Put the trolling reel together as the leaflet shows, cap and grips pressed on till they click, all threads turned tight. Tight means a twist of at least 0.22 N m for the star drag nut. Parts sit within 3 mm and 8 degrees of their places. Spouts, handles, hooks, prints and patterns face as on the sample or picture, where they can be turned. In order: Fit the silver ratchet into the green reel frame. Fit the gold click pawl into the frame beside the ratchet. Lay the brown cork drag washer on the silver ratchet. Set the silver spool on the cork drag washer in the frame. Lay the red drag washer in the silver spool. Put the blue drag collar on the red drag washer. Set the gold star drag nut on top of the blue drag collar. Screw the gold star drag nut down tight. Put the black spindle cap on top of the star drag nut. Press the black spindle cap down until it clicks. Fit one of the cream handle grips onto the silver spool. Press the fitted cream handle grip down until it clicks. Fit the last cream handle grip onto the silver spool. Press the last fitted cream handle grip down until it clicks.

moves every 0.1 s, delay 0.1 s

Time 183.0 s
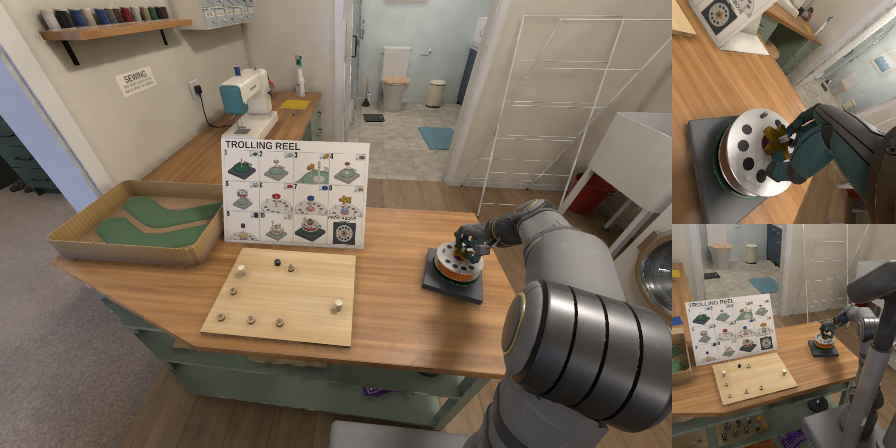C540 R578620365500600500481500598011t514522590i515554591m505536559e546553276

R501499499500520500500t501506498i501493498m500500497
R501499499500522500500t501507497i501492497
R501499499500522500500t501505498i501493498m500500497
R501499499500522500500t501507498i501492497
R500499499501522500500t502508497i502491496m500501498
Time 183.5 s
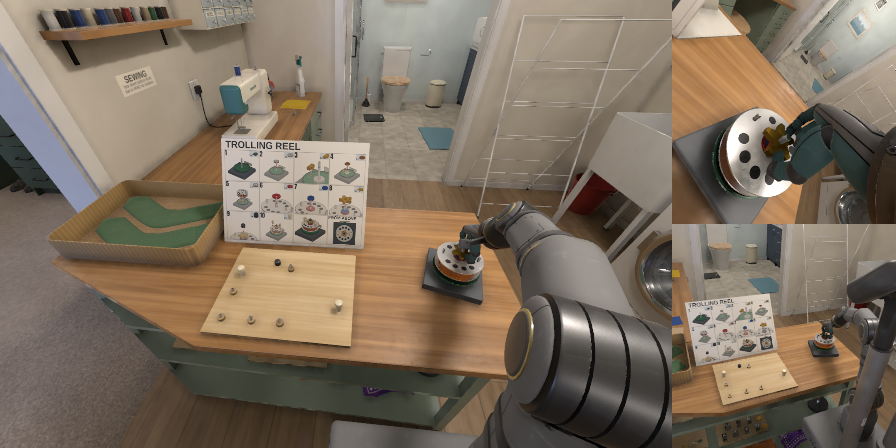C540 R578620365500600500513500599010t514523591i515554592m505536554e544551272

R500499499501522500500t502510496i502489495
R500499498500522500500t502511495i502488494m500501499
R500499499500522500500t503512494i502487493
R500499499500522500500t503513495
R500499498500523500500i503487493
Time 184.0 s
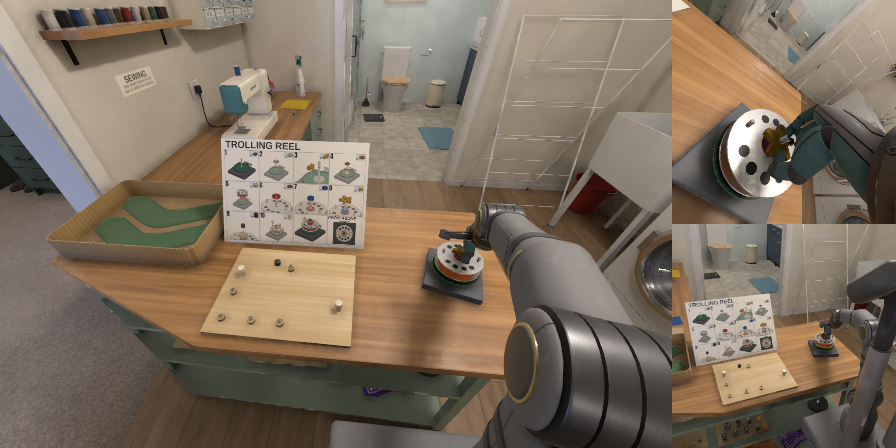C540 R578620364501600500546499589010t513523590i515554592m505538553e543550269

R500499499500523500500t503511495i502489494
R500499499500523500500t502509496i501490495
R499499499500522500500t504510495i501488494e491502508
R500499499500522500500t504512495
R500499498500522500500i502487493
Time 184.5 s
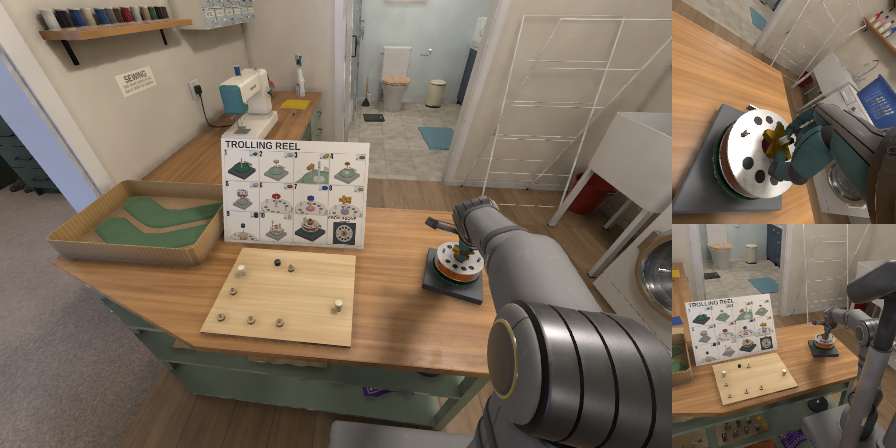C540 R577620363501600500574500567009t513523590i515554592m505538553e540551271

R499499499500522500500
R499499499500519500500
R500499499500514500500
R500499499500508500500
hold
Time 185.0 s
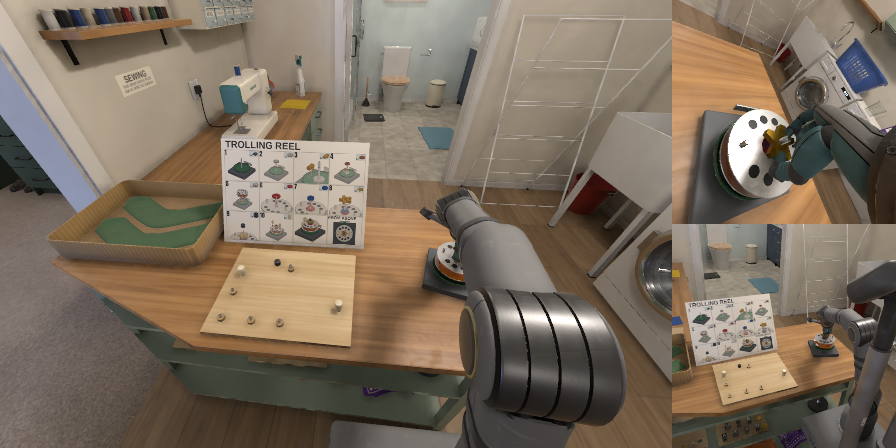C540 R577620363501600500589500545009t512524590i515554591m505538553e536552275

hold
hold
Rt503506497i501493497
R500500500t499500500i500499500
Rt500499500i500501500
R501500500500500500500t500498500i500501500
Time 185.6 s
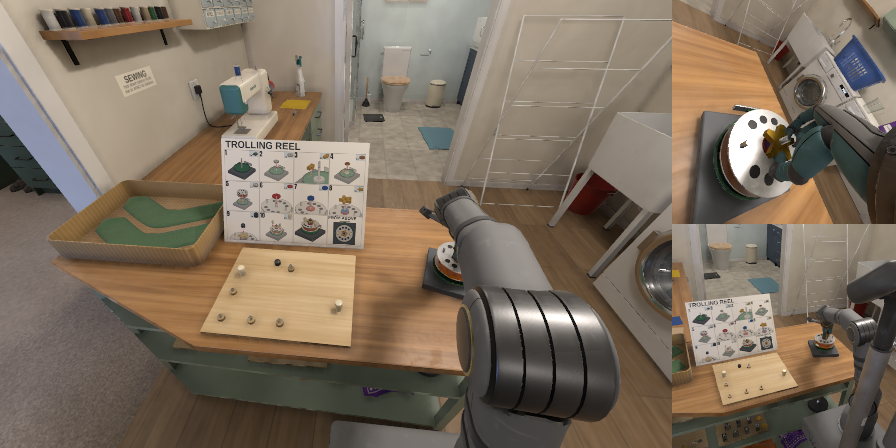C540 R577620363501600500591500542011t511523591i514556592m505538553e536552276

Rt500497500i500501500
Rt500497500i499502500
Rt501494500i499506499m500499504
Rt502495500i499507499m500499506
Rt502498500i499504500m500499507
R500500501500499500500t502500500i500501500m500500505
R500500500500496500500m500500504
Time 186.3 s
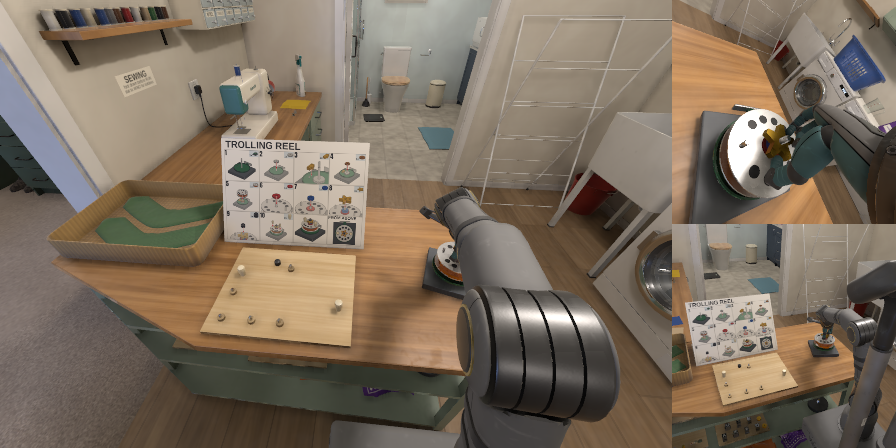C540 R577620363501600500591500542021t512516591i514563591m505536558e536552276

R501499500500492500500i500499500
R501499500501490500500
R501499500501490500500
R501500499500493500500
hold
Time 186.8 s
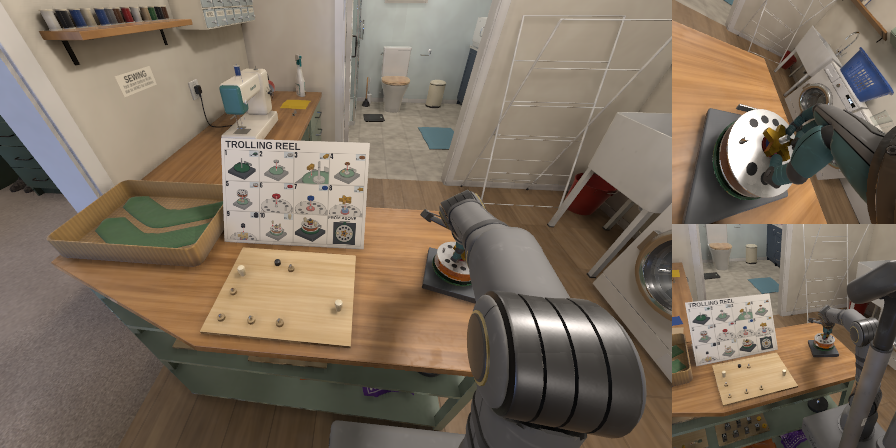C540 R577620363501600501585499553020t513517591i514562591m505536562e538552274

hold
R500500501t500503500i500497500
Rt501505500i501495500
hold
Ri501495500
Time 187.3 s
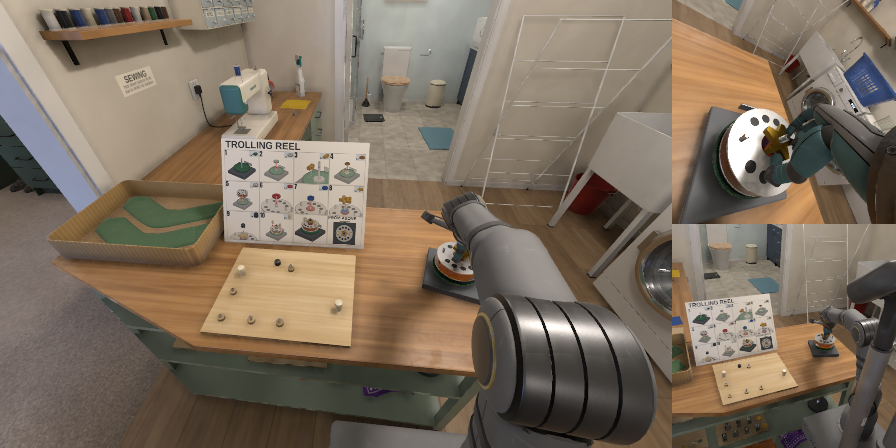C540 R577620363501600500583499555016t514519591i514559591m505536562e538551273

Rt500502500i500495500
Rt499497500i500495500
Rt500501499i500498499
Rt500507497i501494496m500500498
Rt501512496i502490494m500500497
Rt501507497i502492496
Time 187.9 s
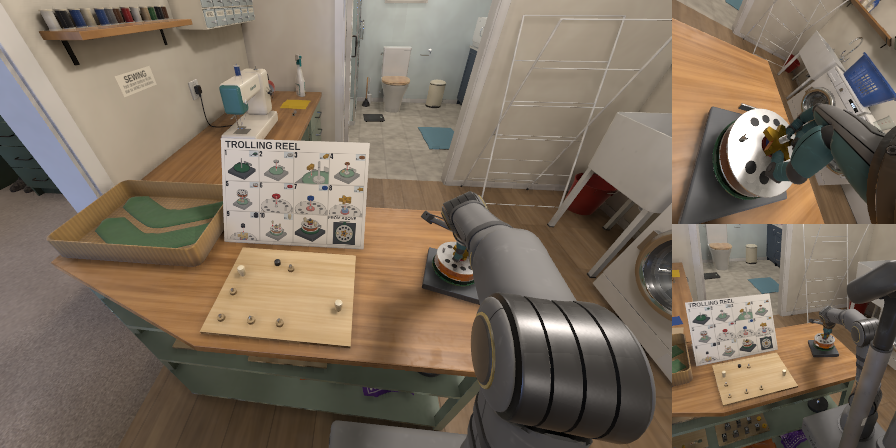C540 R577620363501600500584499555011t514522590i515554591m505536561e538552273

R501499500500501500500t500502499i501495498m500500497
R500498500500507500500m500500497
R500498500500514500500
R499499499500518500500m500500497
R499499499500519500500t502504498i501494497
R499499499500520500500t503505498i501492496m500500498
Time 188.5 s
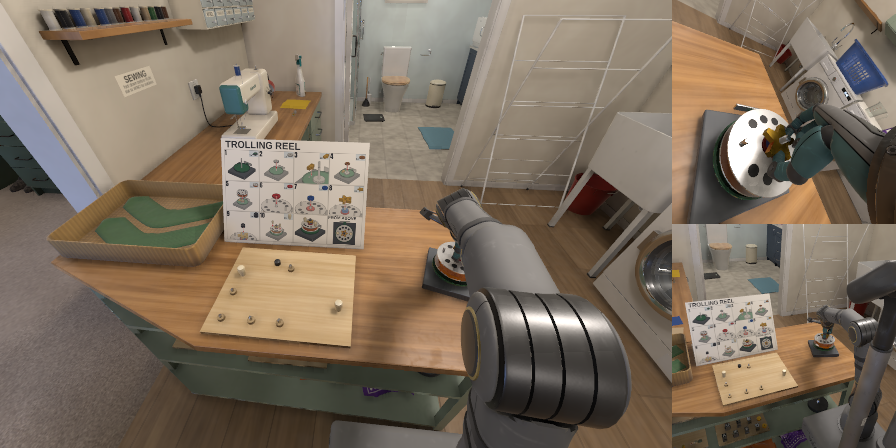C540 R577620363501600500590499543010t512523590i515555591m505536556e536552276

R499499499500520500500t503506497i501490495m500501498
R499499498500520500500t505508497i501489495
R498499498500520500500t505509496i501488494
R498499498500521500500t506509496m500501499
R498499498500520500500t507509496
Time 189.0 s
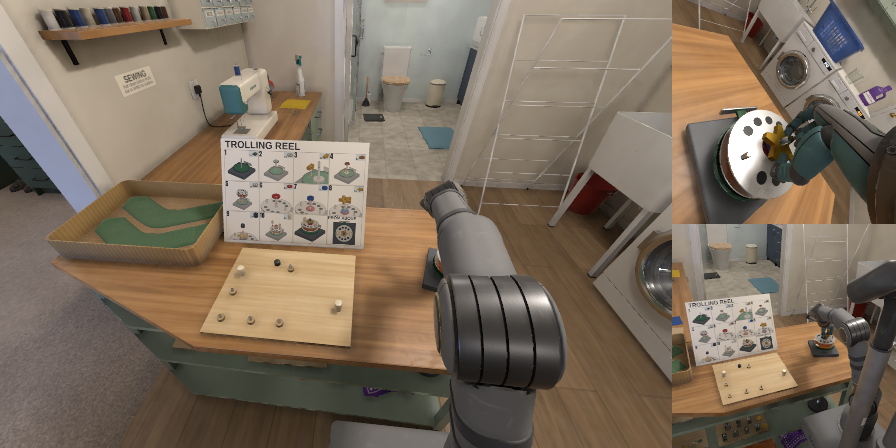C540 R577620363501600500599499517010t510524590i516555591m505537554e532555282

R498499498500517500500
R498499498500514500500
hold
Rt510509496
hold
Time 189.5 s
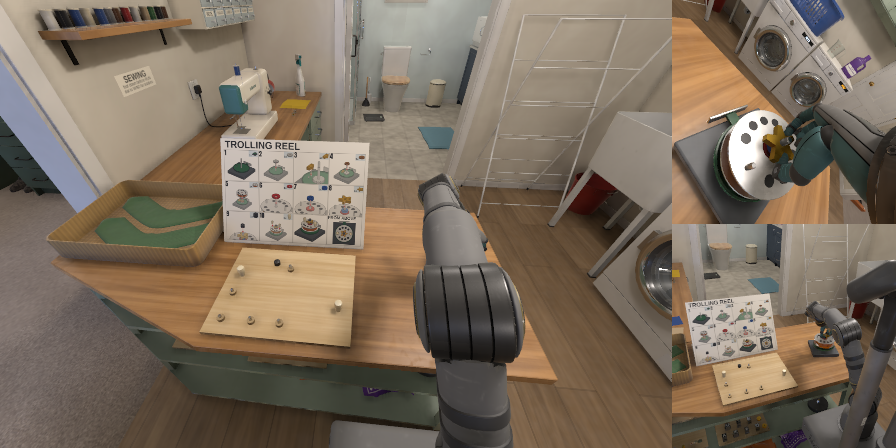C540 R576620363500600500600500492010t508524590i515555591m505538553e530558288

hold
R499499499500501500500t505505498i500494497
R500500500500500499500t499500500i500499500
Rt500499500i500501500
Rt500498500i500501500
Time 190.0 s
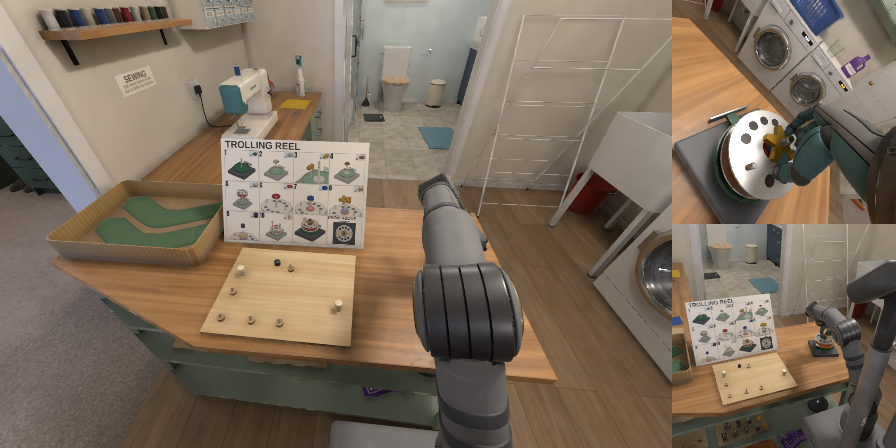C540 R576620363501600500600499491010t507524590i515555591m505538553e530559288

Rt501497500i500502500
Rt501496500i500503500
Rt504494501i499505500m500499503
Rt506494501i498505500m500498506
Rt508495501i498504500m500498506
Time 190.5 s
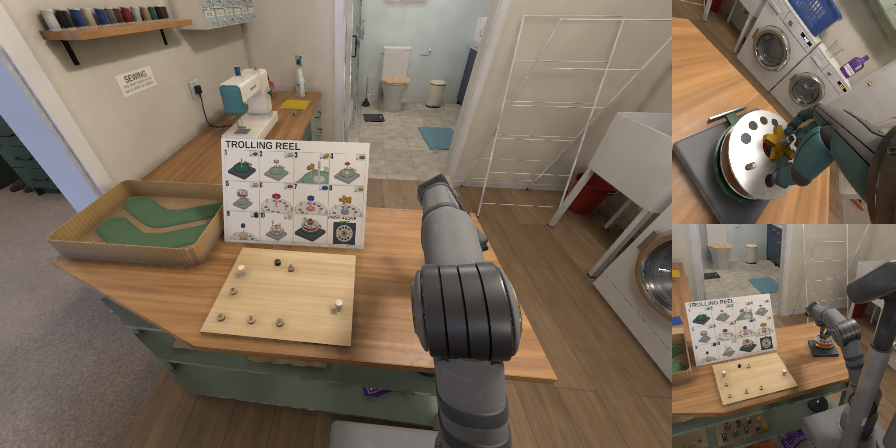C540 R576620363501600500600499491015t506520590i515559591m505538553e530559288

Rt508497500i499501500m500500506
R500499502500495500500t508498500
R500497502500490500500t504502500i500498500
R501493503500488500500t503507499i501493498m500500499
R501487502500489501500t503513497i502489496m500500497
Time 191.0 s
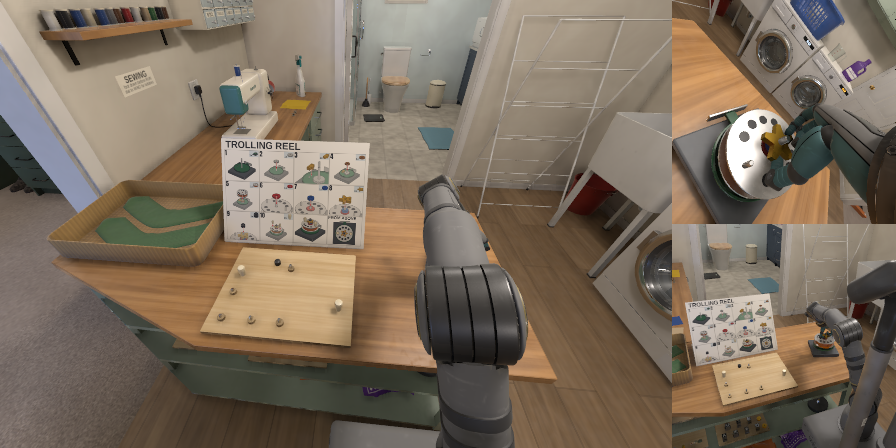C540 R577620361502600500600498497021t512515590i514562591m505537561e531557284

R500475502501493500500t503513496i502489496
R496464501502496501500t503512495i501492497m500500497
R481467500504494501500i500495498m500500497
R465486501505489501500t501493502i499508504m500500502
R451500501507485502500t500491503
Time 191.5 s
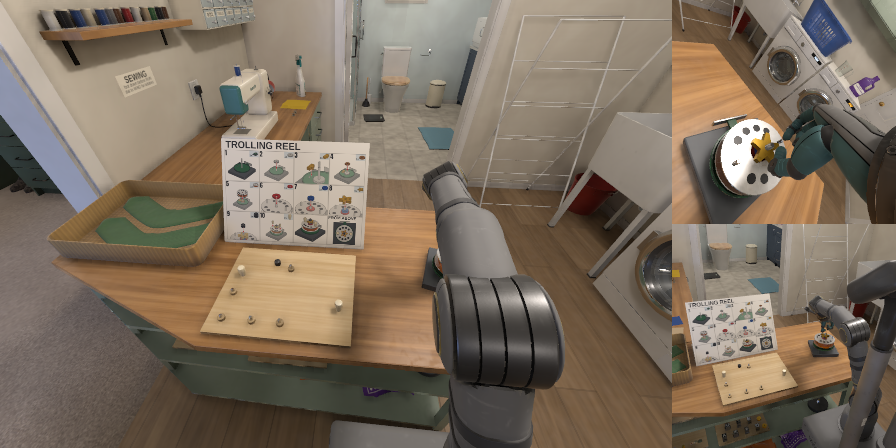C540 R574610364501600503600499509003t514528588i515551588m505537557e533554281

R444508502508483502500m500500505
R441512502508482503500i499503500
R440513502508482503500
R441513502508482504500
R441514502508482505500
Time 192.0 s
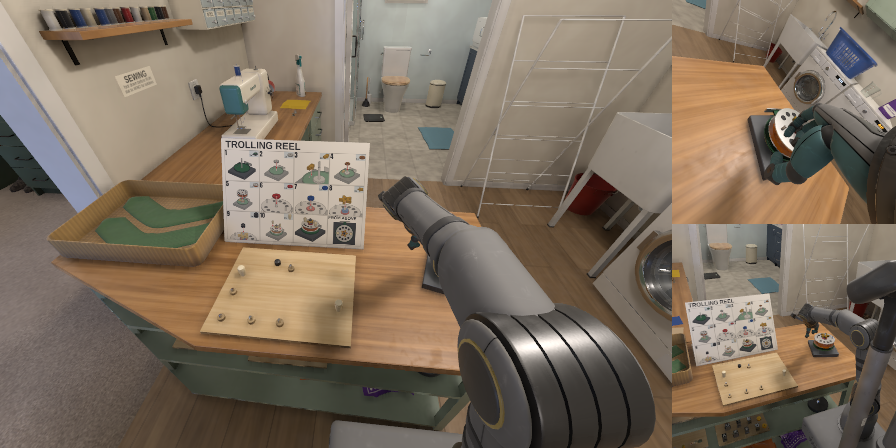C540 R549613365496599515594499535016t514519591i514560591m505537562e535551270

R441513502507482505500
R441513502507482505500
R441513502507482506500
R442513502507482507500
R442513503507482507500
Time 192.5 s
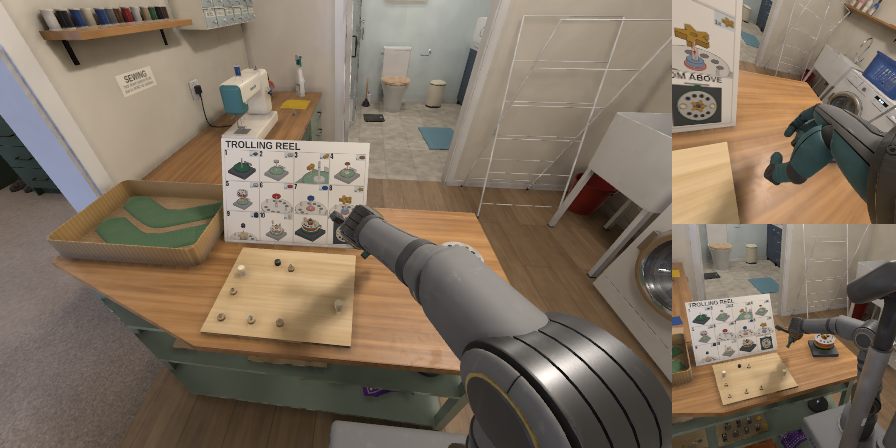C540 R523618366485596523581499558017t514519591i514560591m505537562e534550267

R442513503506482507500
R442513503506482507500
R442512503505482508500
R441513503505482508500e478506508
R442513504504482508500e476508509
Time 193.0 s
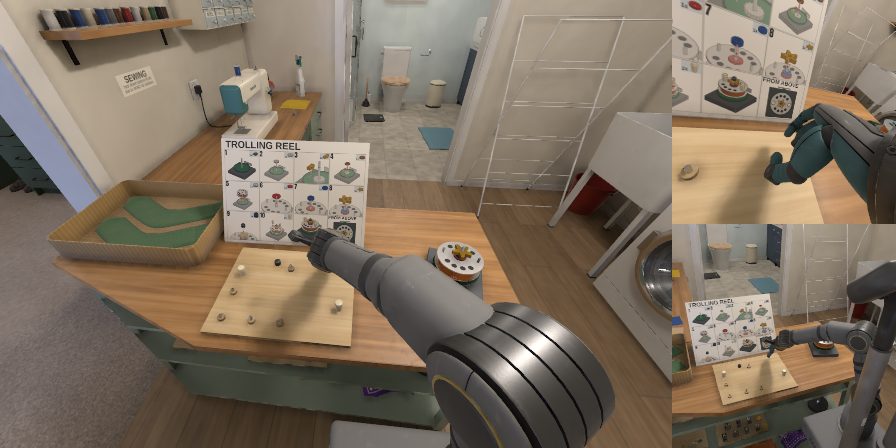C540 R492625367466591525559500581017t514519591i514560591m505537562e528552270

R442513504504482508500
R445512504504482509500
R452510504503484508500
R461508503502487507500
R477505503
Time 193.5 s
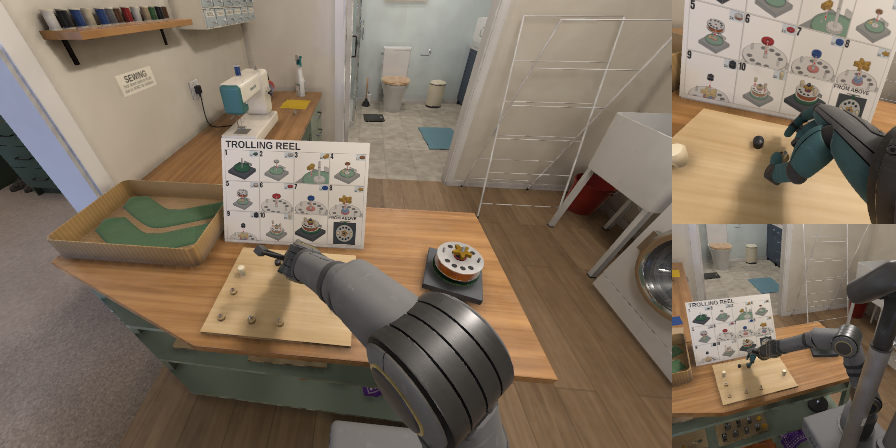C540 R464631368449584518534500594017t514519591i514560591m505537562e518556275

R490502501501497502500
hold
hold
hold
hold
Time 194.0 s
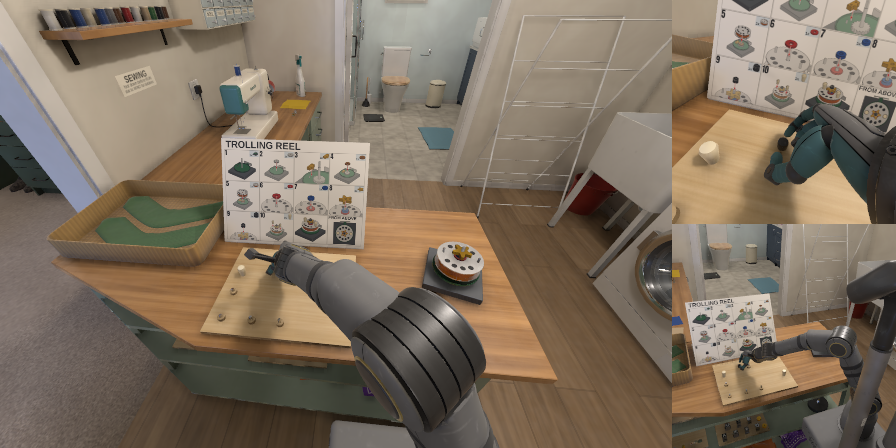C540 R458632369445582516527500596017t514519591i514560591m505537562e516558277

R502499501
hold
R502499501
R502499500
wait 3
R501503506
R501506511
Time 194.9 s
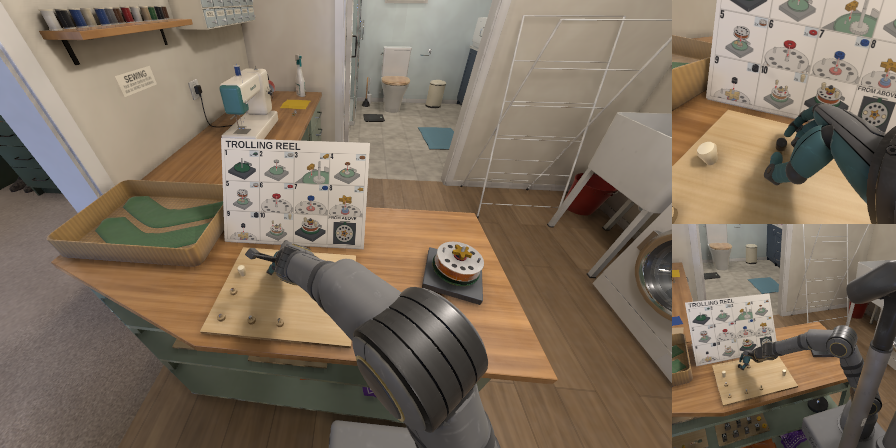C540 R458632369445582516527500596017t514519591i514560591m505537562e516558277

R502510513
R502512510
R501512507
R501511503
R501507501
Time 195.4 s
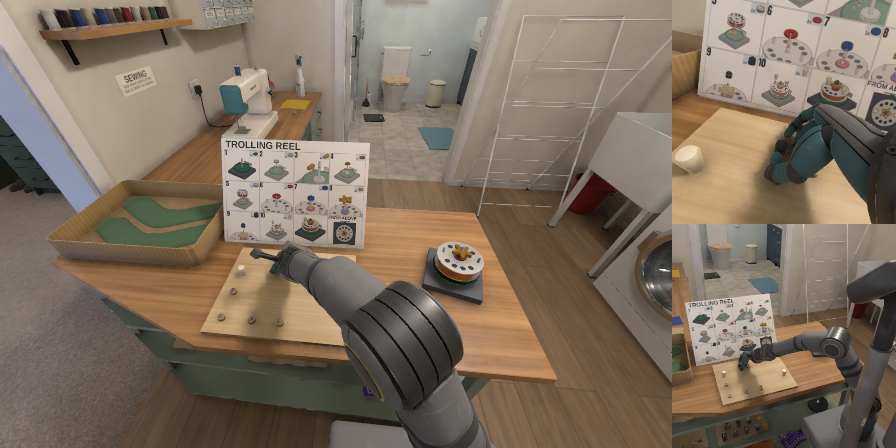C540 R459637373445582516527500596017t514519591i514560591m505537562e514561281

hold
hold
Rt500503500i500498501
Rt500505500i500495501
hold
Ri501495500
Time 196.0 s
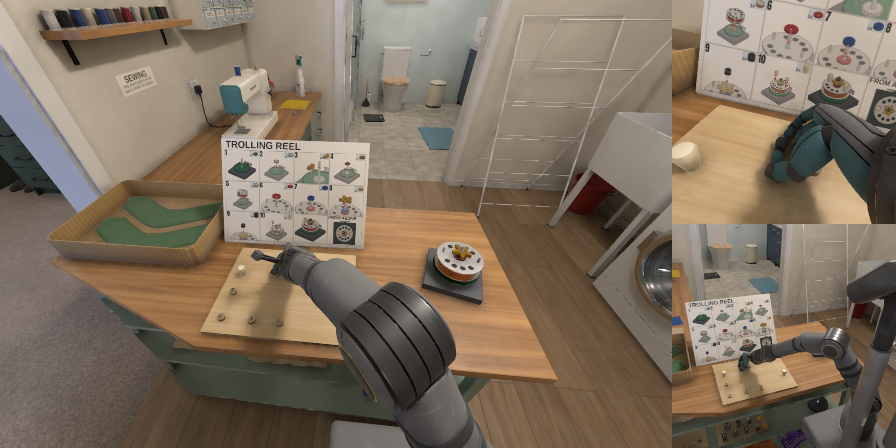C540 R459639374445582516527500596014t514521591i514558592m505537562e512561282

Rt500502500i501495500
Ri501495500
Rt500502500i500495500
hold
Rt500503498i501496498
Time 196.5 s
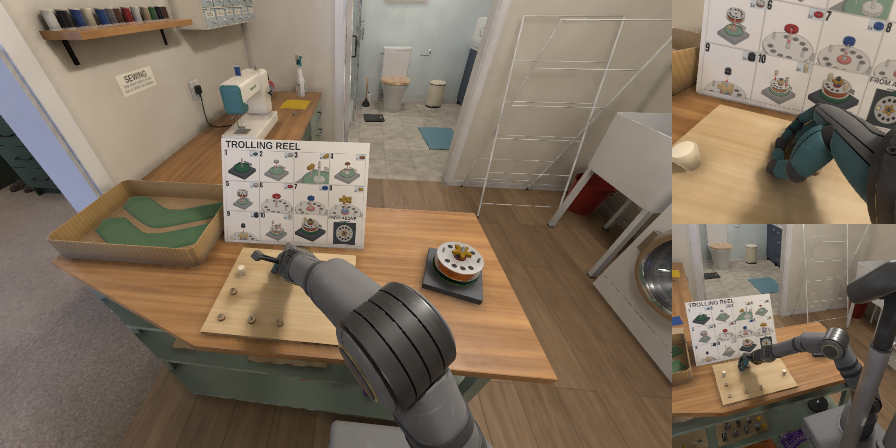C540 R459639374445582516527500596007t515524591i515551592m505537562e512561282

Rt500507496i501493495m500500497
Rt501509496i502491495
Rt500505498i501495497
Rt500503498i501497498m500500497
hold
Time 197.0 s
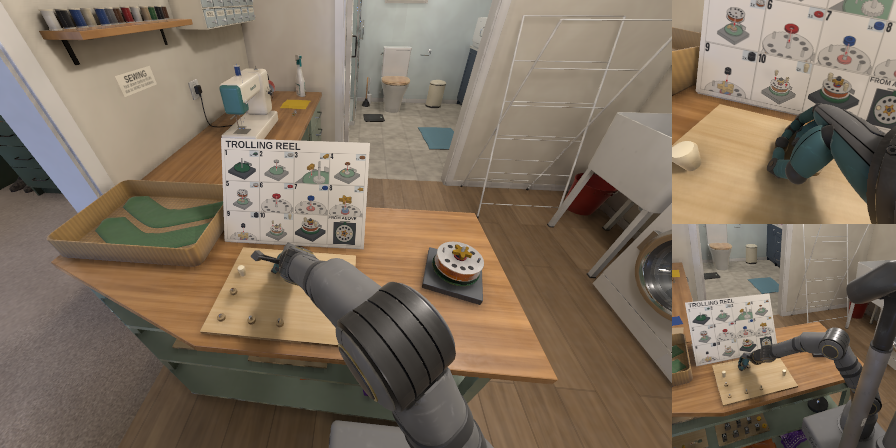C540 R459639374445582516527500596005t515525590i515550591m505537559e512561282

Rt500503499m500500497
Rt500502499i500496498m500500497
R501498500t500503499i501494498
R501493500
R501485500t500504499i501494498m500501498
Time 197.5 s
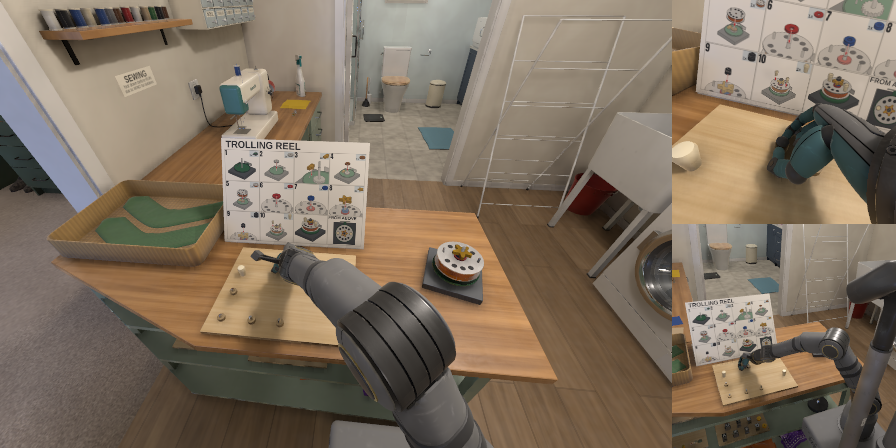C540 R459638374445582516527500596005t515526590i515551591m505537555e512561281

R502474500
R505465500500501500500
R520464499500504500500
R537469497500508500500
R552479496500511500500
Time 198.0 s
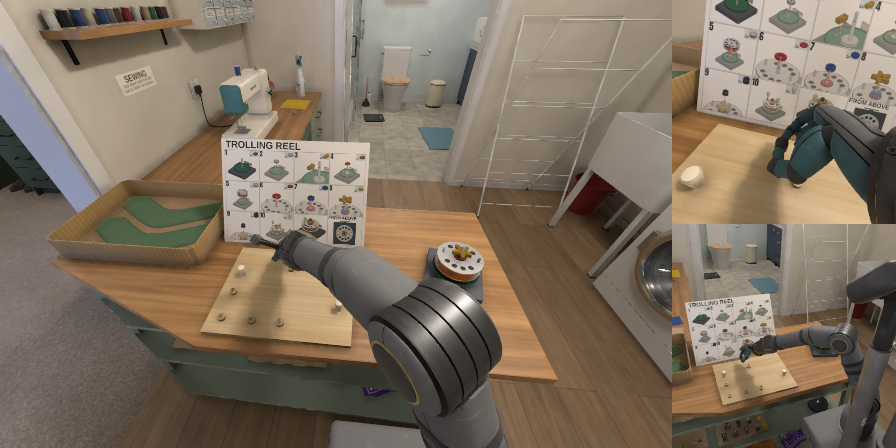C540 R461627373445582517529500596006t515525590i515550592m505538553e520557280

R559486495500513500500
R562490495500514500500t500506497i501494497
R563491495500514500500t500507497i501493497
R563492495499514500500t501508497i502492496
R563492495499514500500t501509496i502490495
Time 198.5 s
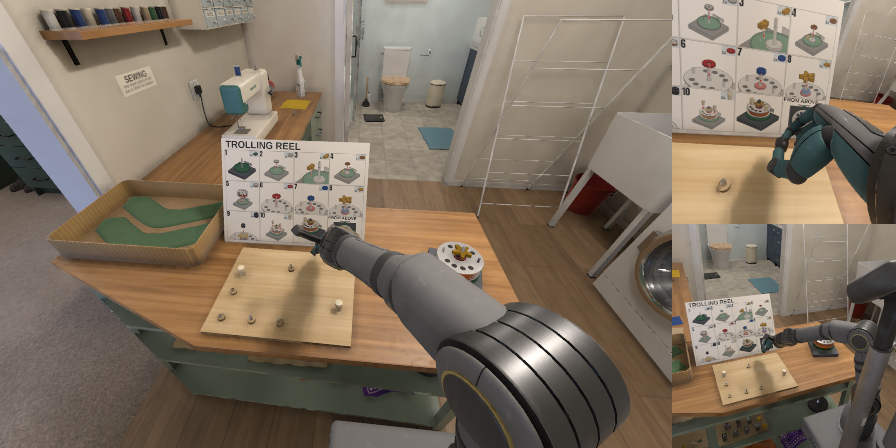C540 R491619371450581529550500587006t515525590i515550592m505538553e531551269

R562492496500515500500t501511495i502489494
R563492496500515499500t500510496i501491495
R562491496500514499500t500508496
R562491495499514499500t500507497i501493496
R562491495499514500500t500505498i501495498m500500499
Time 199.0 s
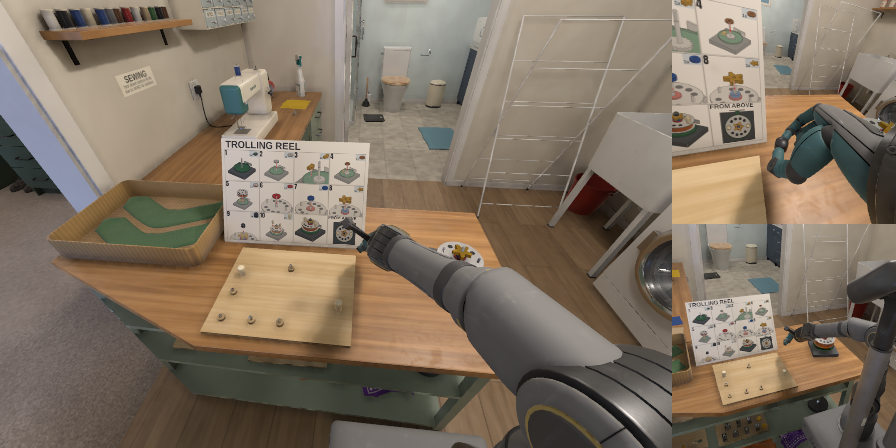C540 R517616370457582539567500574006t515525590i515550592m505538553e542549261

R562492496500514500500
R562492496500514500500
R562492496500515500500
R562491496500515500500
R561492496500514499500
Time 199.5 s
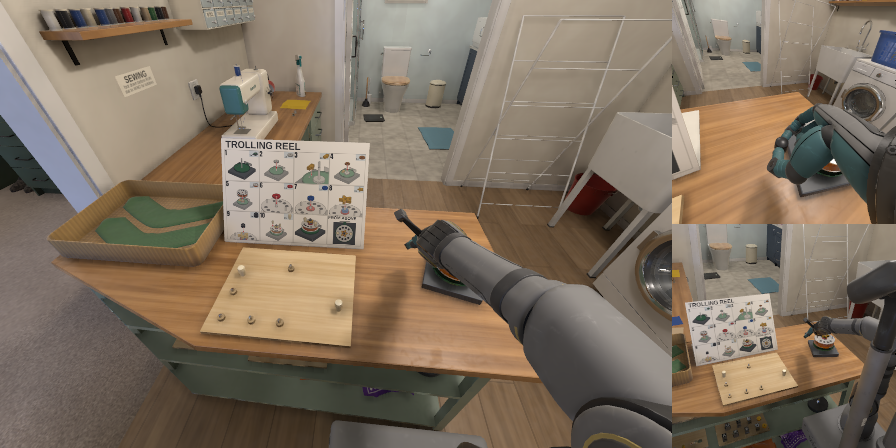C540 R549612367468582548583500555006t515525590i515550592m505538552e548550255

R557497496500513499500
R551502497500512500500
R541505498500510500500
R531506498500507500500
R518505499500504499500
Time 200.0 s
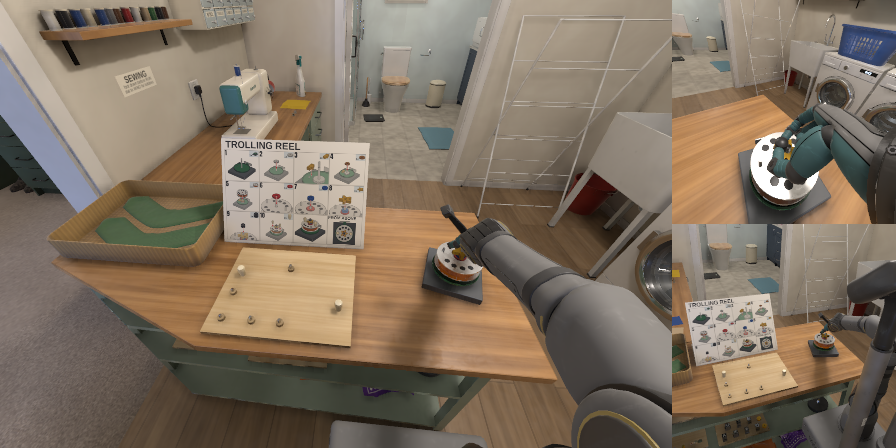C540 R573611366477582553592500539006t515525590i515550592m505538552e548550255

hold
hold
hold
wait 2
R499500501
R499501501
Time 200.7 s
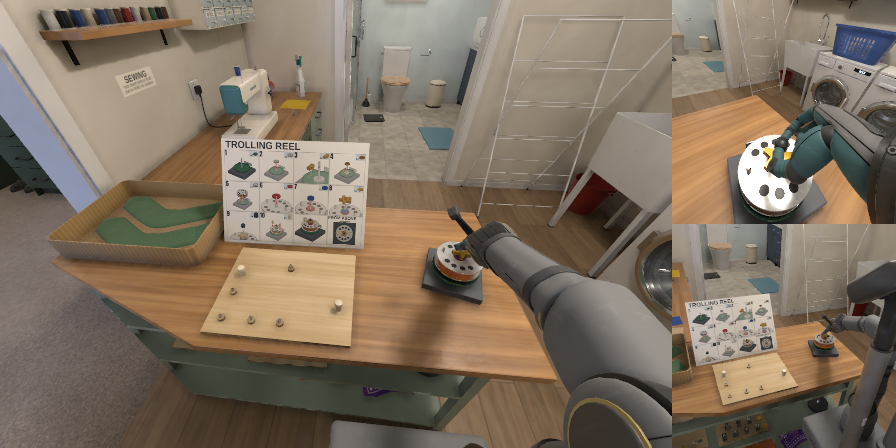C540 R576612365479582554593499536006t515525590i515550592m505538552e547550256

hold
hold
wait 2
R501502500
R501504500
R501505500
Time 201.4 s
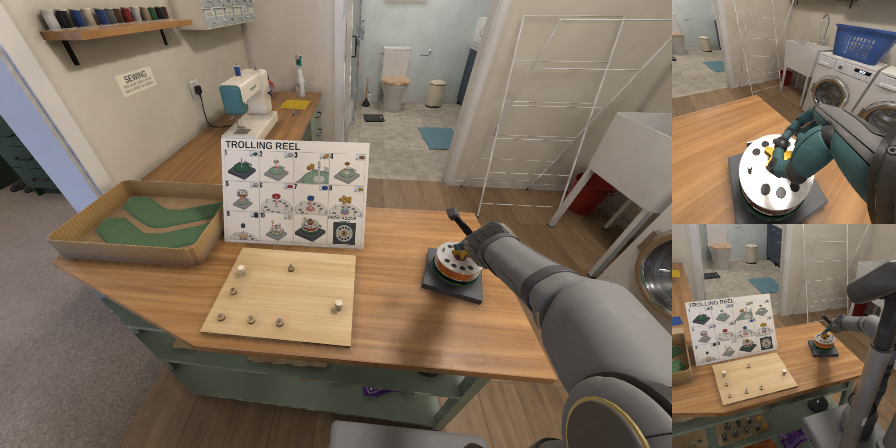C540 R576613366479582554593499537006t515525590i515550592m505538552e547549257

R501504500
R501504500
R501504500
R500505500
R500505500
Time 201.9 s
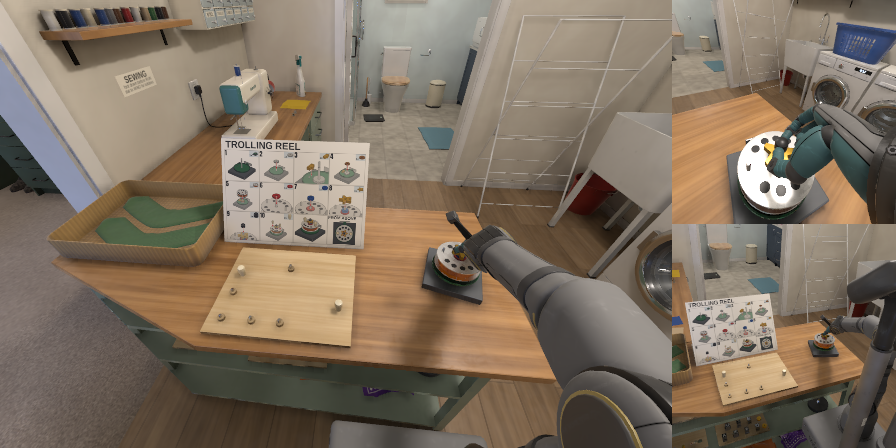C540 R576615365479582554593499537006t515525590i515550592m505538552e546549257

R500504500
Ri501494497
hold
hold
Rt500502499i501497498
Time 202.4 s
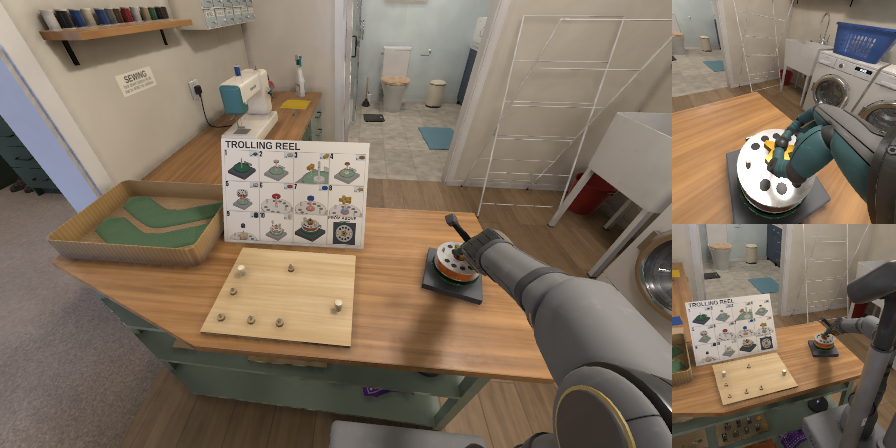C540 R576616365479582554593499537006t515525590i515550592m506538552e546549258

Rt500500501i500500501
Rt500499500i500501500
R501499501t500498500i500502500
Rt500497499i500502499
Rt499497500i499503500
R500500500i499504500m500500501
Rt499500500m500499505
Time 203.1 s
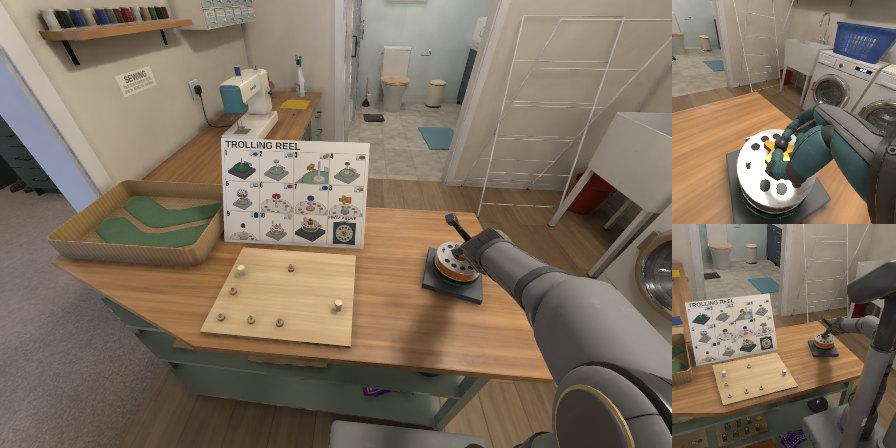C540 R576616365479582554593500536010t515522590i515553592m505538552e546549258

Rt500501500m500499507
R501499501m500499506
R501496501m500500505
R500493501
R500490501m500500503
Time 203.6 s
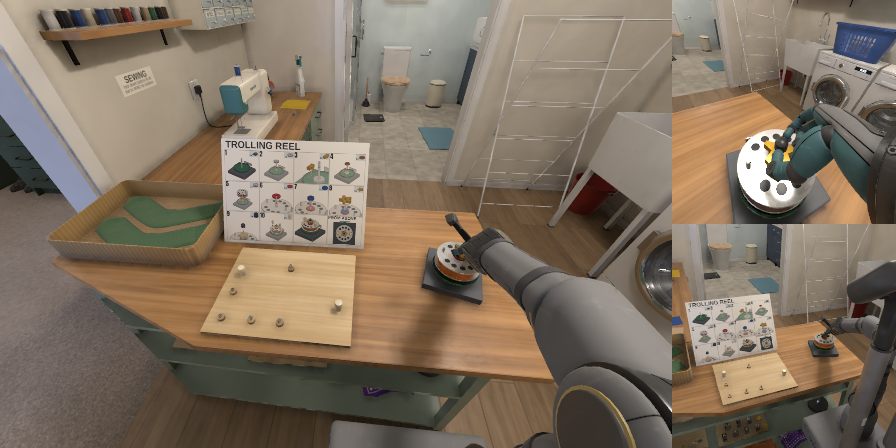C540 R576616365479582554593499536011t514522590i514556592m505537560e546549258

R500490501t500503500i500497500
R501491500t500505500i500495500
R501494500i501495500
Ri501494500
R501500501i501494500
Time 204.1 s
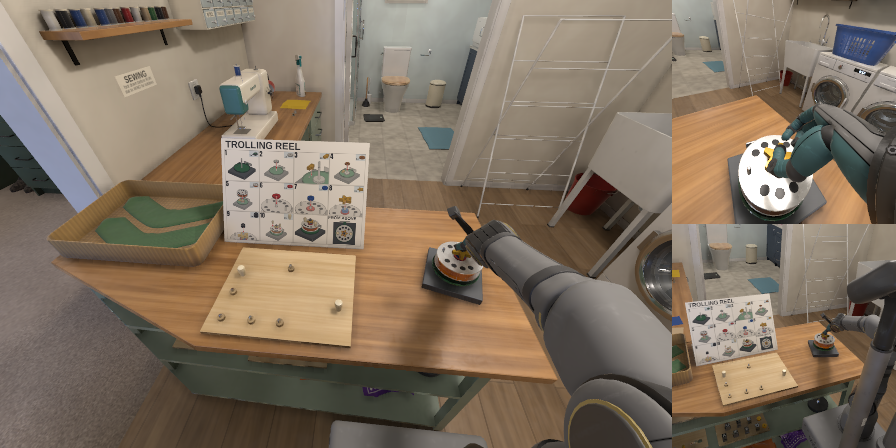C540 R576612365479582554593499536005t514526590i515552592m506536562e547550256

Rt500501500i500494500
Rt500502500i500494499
Rt500503500
Rt500504500
Rt500504500i500498500
